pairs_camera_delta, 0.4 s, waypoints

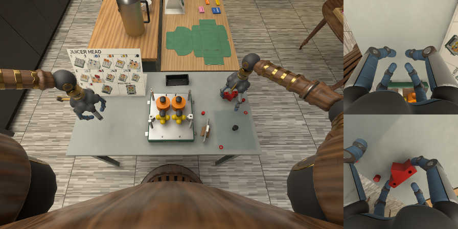R 389 -135 1009, 0 44 90, -10 -89 43, 157, tips 0 -114 173, 52 0 185, 0 62 179, -54 0 185. L -418 -9 852, 0 44 90, -70 -64 31, 42, tips 0 31 178, 31 0 179, 0 -31 179, -31 0 179. Base. Head 0 64. Camera 892, 0 -44 -90

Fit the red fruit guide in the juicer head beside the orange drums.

R: position x=+1 y=+0 z=+0 rotation rx=-0.1 ry=+0.3 rz=+0.9 grip=+11 thumb thumb_x=+0 thumb_y=-12 thumb_z=-4 index index_x=-9 index_y=+1 index_z=+0 middle middle_x=+0 middle_y=+0 middle_z=+0 ring ring_x=+9 ring_y=-1 ring_z=+0 | L: position x=+0 y=+0 z=+0 rotation rx=+0.1 ry=-0.4 rz=-0.5 thumb thumb_x=+0 thumb_y=-1 thumb_z=+0 index index_x=-1 index_y=+0 index_z=+0 middle middle_x=+0 middle_y=+0 middle_z=+0 ring ring_x=+0 ring_y=+0 ring_z=+0
